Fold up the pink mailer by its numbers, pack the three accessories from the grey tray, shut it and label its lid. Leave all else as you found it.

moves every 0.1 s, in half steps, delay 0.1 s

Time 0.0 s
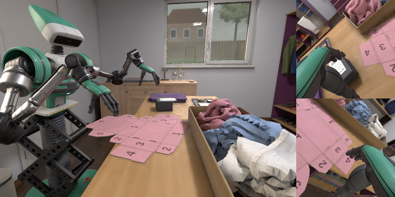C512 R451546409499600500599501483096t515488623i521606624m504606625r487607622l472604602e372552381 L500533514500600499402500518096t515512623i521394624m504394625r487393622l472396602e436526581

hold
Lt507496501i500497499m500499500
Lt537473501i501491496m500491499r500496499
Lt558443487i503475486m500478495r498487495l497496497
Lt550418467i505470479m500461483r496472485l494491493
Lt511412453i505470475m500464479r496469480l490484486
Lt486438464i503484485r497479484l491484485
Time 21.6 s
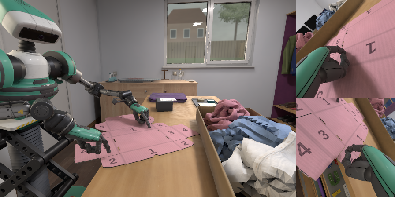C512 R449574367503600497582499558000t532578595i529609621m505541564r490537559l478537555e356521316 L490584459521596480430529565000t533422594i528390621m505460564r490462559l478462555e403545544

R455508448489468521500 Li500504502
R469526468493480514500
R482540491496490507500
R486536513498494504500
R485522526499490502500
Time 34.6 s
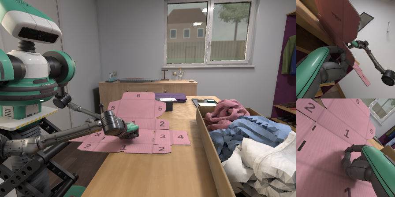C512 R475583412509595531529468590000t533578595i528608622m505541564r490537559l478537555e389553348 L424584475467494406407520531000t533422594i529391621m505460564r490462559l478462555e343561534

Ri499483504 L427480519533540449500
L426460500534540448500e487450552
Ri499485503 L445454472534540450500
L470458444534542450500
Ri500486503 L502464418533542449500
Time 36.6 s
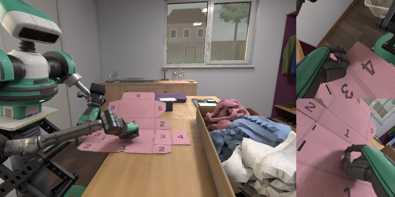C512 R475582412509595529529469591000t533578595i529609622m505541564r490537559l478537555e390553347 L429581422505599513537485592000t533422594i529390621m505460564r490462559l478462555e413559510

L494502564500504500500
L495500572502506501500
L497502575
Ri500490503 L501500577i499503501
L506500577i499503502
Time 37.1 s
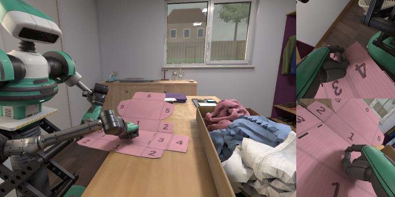C512 R475583412509595529529469591000t533578595i528609621m505541564r490537559l478537555e389553347 L427583439506599513540486590000t533422594i529388620m505460564r490462559l478462555e407557527

Ri500491503 L508500576500496500500i499504502
L513500576500492500500
L516500574502490501500i500503501e458480551
L519502573502486501500i500503501e458482543
L522502572502484501500
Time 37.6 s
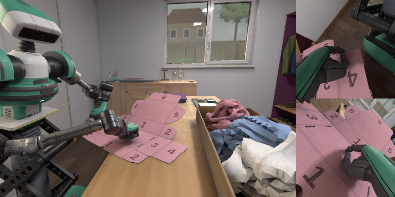C512 R475583412509595529529469591000t533578595i529610621m505541564r490537559l478537555e389553347 L430582460506599513535486592000t533422594i528390622m505460564r490462559l478462555e397550544

Ri499489504 L526500572500480500500
L532500570500476500500
L532500568502472501500
L535500567502468501500i500503501
L541500566500464500500
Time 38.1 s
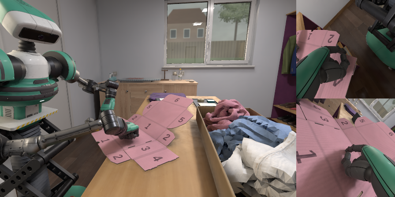C512 R475583412509595529529470591000t533578595i528612621m505541564r490537559l478537555e390553347 L437582480502599514515486598000t533422594i529390621m505460564r490462559l478462555e387539557

Ri500487504 L545502561500458500500
L550502557500452500500
L553502550501446498500e484486510
Ri501488503 L551500540503446499500i498501500
Ri501489503 L546500528502452501500i497501500
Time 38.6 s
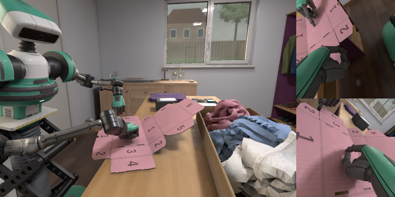C512 R475583412509595529529469591000t533578595i528611621m505541564r490537559l478537555e390553347 L449582496496599513474486596000t533422594i530391622m505460564r490462559l478462555e381531563

Ri501489503 L536500518501462498500
Ri501489503 L524500510501474498500
L513500505500486500500i498500500
hold
Li498499500
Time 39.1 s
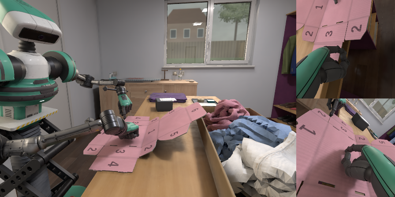C512 R475583412509595529529469591000t533578595i529609621m505541564r490537559l478537555e390553347 L457582501492599511447486583000t533422594i529393622m505460564r490462559l478462555e381531563

hold
Li499498500
R499506497 L503496499i499497499
R499496497 L503488499
R499482497497498501500i499490503 L500478500i500498499
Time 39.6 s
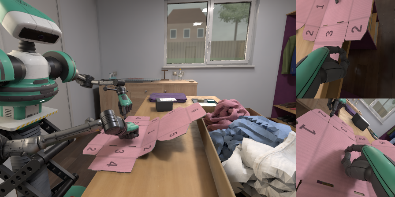C512 R475582412509595529529470591000t533578595i529609622m505541564r490537559l478537555e390553347 L457582501492599511446486583000t533422594i528391622m505460564r490462559l478462555e381531563

R501468498500500500500i499493502 L498468499
R500464500i499499500 L498470499i501500500
R500472500500500500500i500508498 L500478500
R502486501i500509497 L500490500
Ri500507498
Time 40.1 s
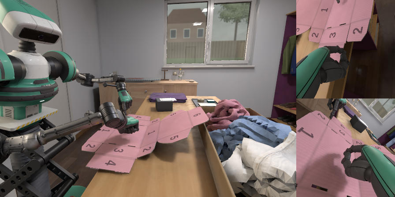C512 R475576412509595529529470591000t533578595i529602624m505541564r490537559l478537555e391551346 L457575501492599511446486583000t533422594i528390621m505460564r490462559l478462555e381529563

hold
Ri500502500
hold
hold
L497500501
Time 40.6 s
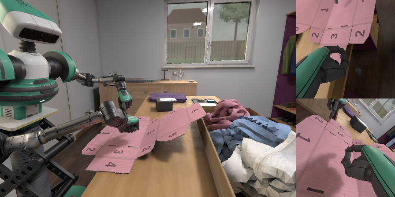C512 R475575412509595529529470591000t533578595i529610622m505541564r490537559l478537555e391551346 L457575501492599512446486583000t533422594i528390621m505460564r490462559l478462555e381529563

L497498501
hold
L498498499
hold
hold
R498494499 L500496500
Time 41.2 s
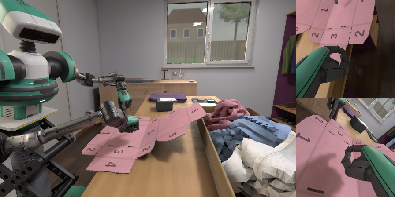C512 R475575412509595529529470591000t533578595i529610622m505541564r490537559l478537555e391551346 L457575501492599511446486583000t533422594i528390621m505460564r490462559l478462555e381528564

R500478500501500498500e495488509 L500482500501500498500e498484499
R500462500e494474521 L500464500e496466498
R497452501e493464528 L499452502e496456498
R497460501e493464526 L497460501e497460496
R499472502e494470524 L498470499e497466496
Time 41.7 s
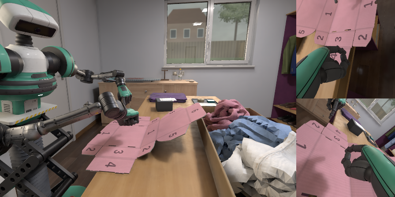C512 R475567412510595529529469591000t533578595i529610622m505541564r490537559l478537555e390546350 L457568501493599512446486583000t533422594i528390621m505460564r490462559l478462555e381522563

R502490501499500502500e496486521 L500488500e499480497
R500502500 Le500494500
L500502500499500502500
hold
hold
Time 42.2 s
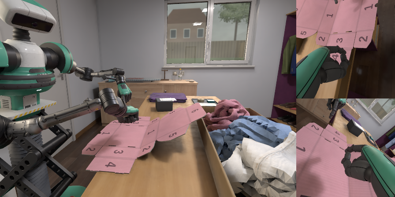C512 R475565412509595529529470591000t533578595i529610622m505541564r490537559l478537555e389543354 L457564501492599512446486583000t533422594i528390621m505460564r490462559l478462555e381518563

R501500503491496495500 L490500484494502495500
R504504505479492489500 L479502462483504489500
R508506506465488480500 L467504438471508483500
R510510507457484474500 L456506419462510478500
R510508507463486476500 L451508412458510476500
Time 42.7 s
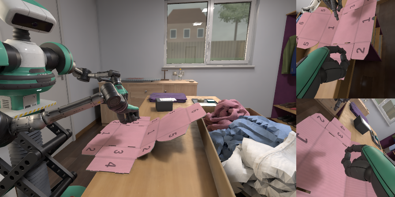C512 R477566412518598511520485597000t533578595i529610622m505541564r490537559l478537555e391541353 L452565490502600496450505586000t533422594i528390621m505460564r490462559l478462555e375519564

R506506505472488484500 L450508414456510475500
R504502502487494491500 L453508415457508478500
R500500500 L456508419460508482500
R498500499500500500500 L465506437468508484500
L477504457479504489500
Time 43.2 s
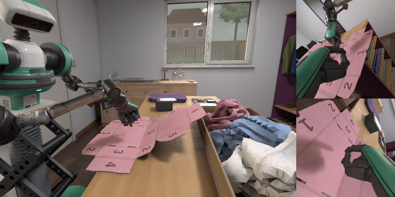C512 R478567413528596496513500599000t533578595i529610622m505541564r490537559l478537555e394539353 L441567468519590462460543581000t533422594i528390621m505460564r490462559l478462555e357534556

L489502478489502495500
L496500494
hold
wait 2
Lt500507508i499501501m500501505r500501501
Lt497528524i497502502m500501522r500504512l501502503
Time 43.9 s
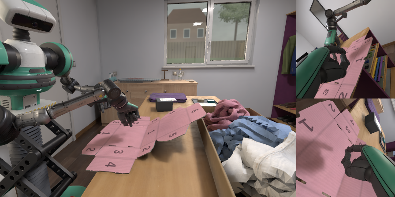C512 R478567413527596497512500599000t533578595i529610622m505541564r490537559l478537555e394539353 L438567462523585452464553577000t533422594i528390621m505460564r490462559l478462555e353538552

Lt491555531i494503502m499474552r499492544l501503526
Lt487571522i494504502m499441554r498458561l498480550
Lt486560507m499442536r498430547l493440545
Lt490540497m500462510r498439519l492436523
Lt494520496m500482500r499467500l497456499
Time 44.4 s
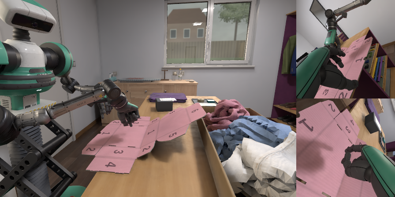C512 R478567413527596497512500599000t533578595i529610622m505541564r490537559l478537555e394539353 L438567462523585452464553577060t523483627i522393624m504424622r489443615l477458596e353538552

Lm500490500r500489498l500483494
Lr500496499l501492496
Rt500498503m500499501
Rt498483517i497499501m500498514r500500504l500499501
Rt493457529i495497502m499513543r499501532l501496516
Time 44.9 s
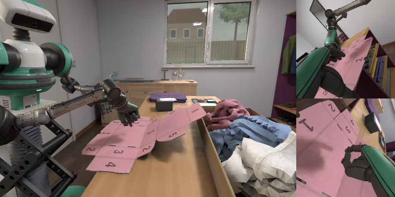C512 R478567413527596497512500599000t533578595i529610622m505541564r490537559l478537555e394539353 L438567462523585452464553577096t515512623i521394624m504394626r488394622l472397603e353538552

Rt489432527i493496502m499547557r497529559l499509543
Rt486428513m499558544r498558556l495545551
Rt488451501i497498501m499547518r498568530l492566532
Rt492474496m500523502l496552507
Rt496490497m500514499l499525495
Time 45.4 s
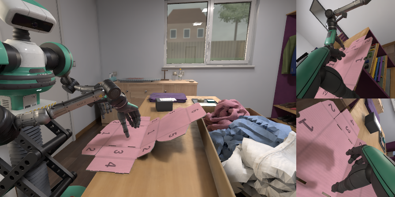C512 R478568413527596497512500599087t519498626i521607624m504592626r488587624l474574610e394539353 L438567462523585452464553577096t515512623i521394624m504394626r488393621l472396602e353538552

Rm500509500r500506499l500511495
Rr500502499l499508496
hold
hold
hold
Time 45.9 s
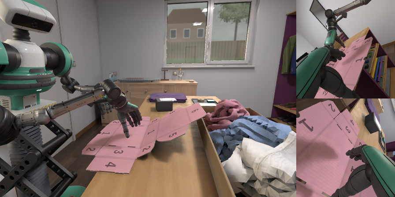C512 R478567413527596497512500599096t515488623i521606624m504606625r487607622l472604603e394539353 L438567462523585452464553577096t515512623i521394624m504394626r488393621l472396602e353538552

hold
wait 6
Rt500510501i500496501m500496500r500495500l501497502 L498512495496498498500t500491502i500509502m500504500r500505500l500503502
Ri500490501m500490500r500489500l501493504 L499526488493494496500t500485502i500515502m500510500r500511500l500507504
Rt500509501i500493501m500488500r500488500l501491504 L501542480490488497500t500484501i500515501m500511500r500512500l500509504
R500500500t500505500i500495500m500495500r500495500l500496502 L502554474488484494500t500489500i500510500m500511500r500512500l500509504
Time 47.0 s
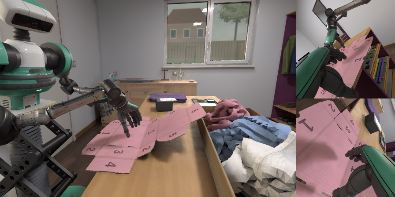C512 R478567413527596497512500599087t515497624i521598625m504599625r488599621l472600605e394539353 L438571460526583450463556574083t515501625i521406626m504401626r488401621l472401605e351540550

R501506498t500502500r500497500l500498501 L503558472486484493500t500491500i500509500m500511500r500512500l500508503
R499512497t500507501i500497500m500499500l500499501 L506552471488488494500t500495500i500503500m500512500r500511500l500509502
R497522496498502499500t500501500m500498500l500502499 L517532471493492496500t500495500i500503500m500505500r500505500l501508501
R498530495i500498500m500497500l500498501 L529514470496494498500i500503500m500505500r500503500
R499530497 L534504473t500494500m500501500
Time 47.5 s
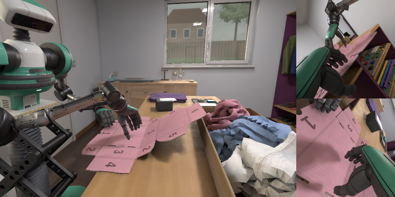C512 R478570412528596496513501599077t515503625i521595625m504595625r488594621l472596607e393539353 L440583453535577446458564564061t515490625i521415626m504416626r488416621l472414609e345549538

R499526497499502502500 L535500475t500500499i500501500m500502500
R498522499t500499500 L526498480t500496499i500502499m500502499
R500518500 L517498484t500502500i500501500m500501500
R498520499 L510498494
R498526499i501500500
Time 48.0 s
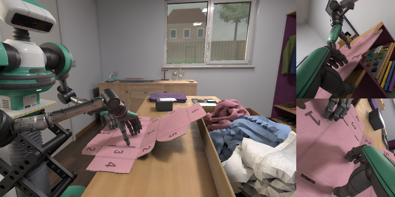C512 R478576412527596496514500599078t515500624i520593625m504593625r488594621l472595607e392541354 L448583446536576446457565563055t515488624i521419626m504418625r488417621l473416609e353554534

R500528500497500501500
R501530498 L503500499
Ri503501501
Lt500498500
Ri504502501
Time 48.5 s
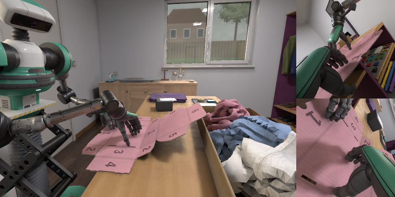C512 R478576412529596498514497599078t515500624i519592625m504593625r488594621l472595607e391542354 L448583446536576446457565563057t515489624i521418626m504418626r488417621l473416609e353554533

hold
Ri505502500 Lt499498500
hold
Ri505503500 L506502501
L508502502
hold
Ri505503501
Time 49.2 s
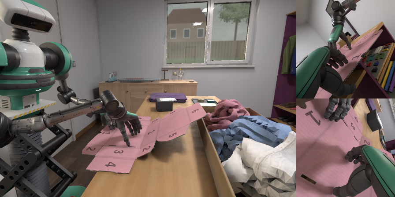C512 R478576412529596499514497599078t515500624i520593625m504593625r488594621l472595607e391542354 L448583446536576446457565563056t515488624i521418626m504418626r488417621l473416609e353554533

Ri506503500
hold
L506496501
L504486500502500501500
L507470499502498501500
L507454499502496501500
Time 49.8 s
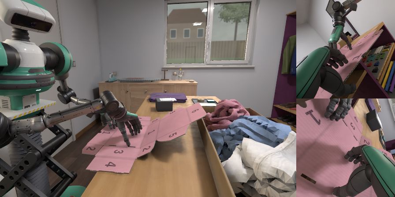C512 R478576412529596499515497599078t515500624i521593625m504593625r488594621l472595607e390542354 L448582446536576446457565563056t515488624i521418626m504418626r488417621l473416609e353554534

L512444499504494502500
L521442498504492505500
L535446498504490505500t498497500e513522462
L544454498504490505500t498496500e523524455
L552464495505490503500e536524456
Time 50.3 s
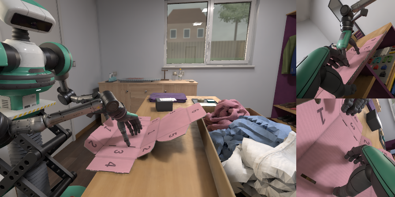C512 R479576412529596499515497599078t515500624i521593625m504593625r488594621l472595607e390542354 L452568446538578450452562562057t516490624i521418626m504418626r488417621l473416609e355556530

L557476493505490503500t498495500e544522457
L562490493505490503500t497491500e548518459
Ri506502501 L564504493503490504500e546512463
L557512493503492504500t495489499e539508468
L543514495504494502500
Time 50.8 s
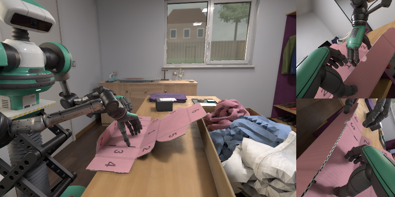C512 R479576412529596499515497599078t515500624i521594625m504593625r488594621l472595607e390542354 L466563444539581457444558559060t517493625i521418626m504418626r488417621l473416609e366561519

L529514497503496499500t494488499
Ri506501500 L516512499t495491499
hold
hold
Ri506501500
Lt496495500
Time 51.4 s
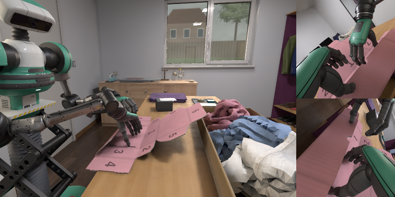C512 R479576411529596499515497599078t515500624i521594626m504593625r488594621l472595607e390542354 L472565443540582460442557558053t516486624i521418626m504418626r488417621l473416609e369562515

L501506503502498501500
L493502510507494508500t495496500
L477498515510490512500t496498500
L454498519511490510500t497502500
Ri506500500 L440502521511492510500t498504500
